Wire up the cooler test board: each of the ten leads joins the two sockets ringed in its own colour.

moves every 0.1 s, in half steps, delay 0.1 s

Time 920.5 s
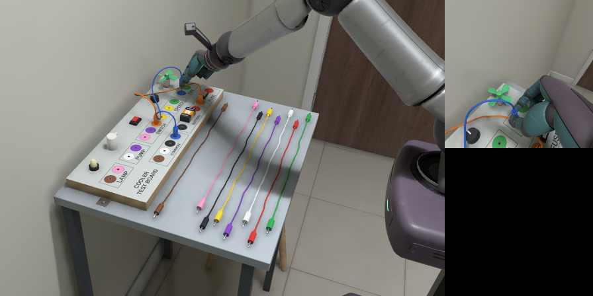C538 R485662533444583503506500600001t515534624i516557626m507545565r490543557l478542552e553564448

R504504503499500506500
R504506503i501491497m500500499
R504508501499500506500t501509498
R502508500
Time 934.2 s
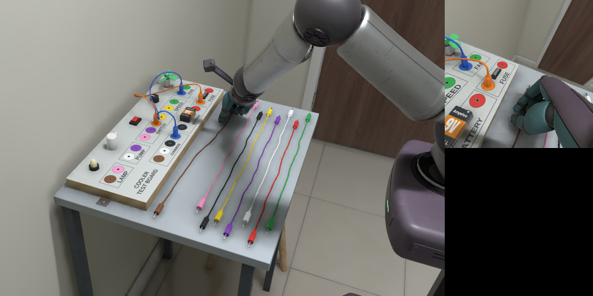C538 R512675511465593512532500595000t513538624i516556626m506544575r490540566l478539560e545565420

R469500463
R469500463t501497501
R471500461
R477500462t500497501
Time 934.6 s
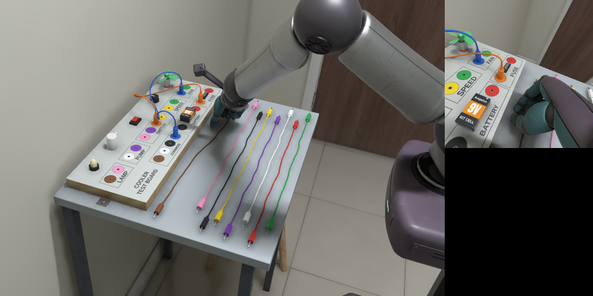C538 R507675506465593512532500595000t514538624i516556626m506544575r490540566l478539560e545566415

R482500459
R483500451
R481500440
R475500425e508502447
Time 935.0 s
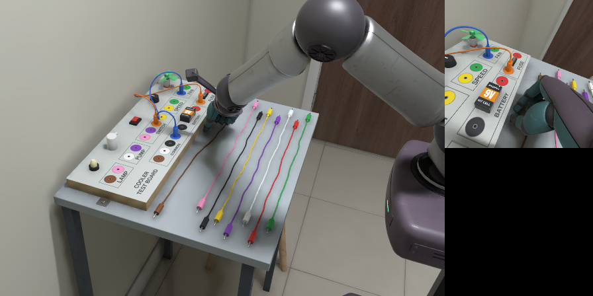C538 R503675498464593512532500595000t515537624i516556626m506544575r490540566l478539560e545566410

R469500412e509502439
R463500395e514504431
R459500383e517504426
R456500374e519506424
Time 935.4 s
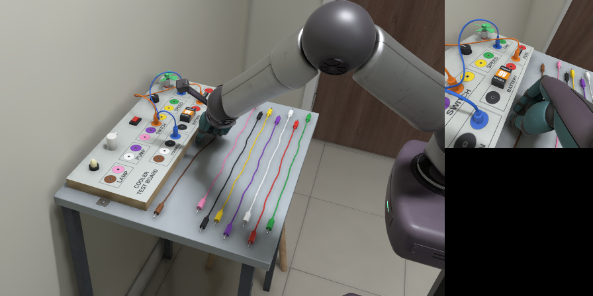C538 R498675485464593512532500595000t515537624i516556626m506544575r490540566l478539560e547567400

R455500370e521508428
R454500372e520510432
R458500376e519512440
R460500387e518512450
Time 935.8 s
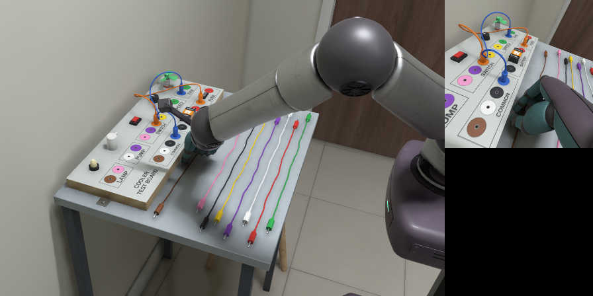C538 R491675466464593512532500595000t515537625i516556626m506544575r490540566l478539560e550568388

R464500400500500500500e514512458
R470500417e511512467
R476500432e508510475
R480500444
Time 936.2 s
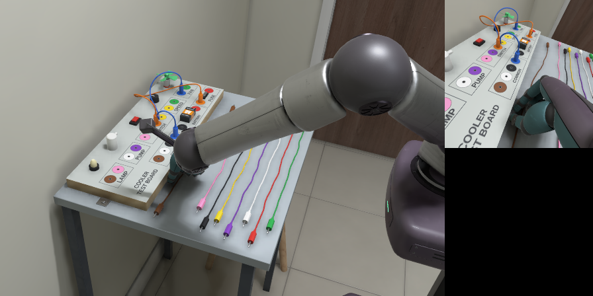C538 R484675446465593512532500595000t515537624i516556626m506544575r490540566l478539560e553569380

R488500456
R495500463
R504500470t499499500
R510500475
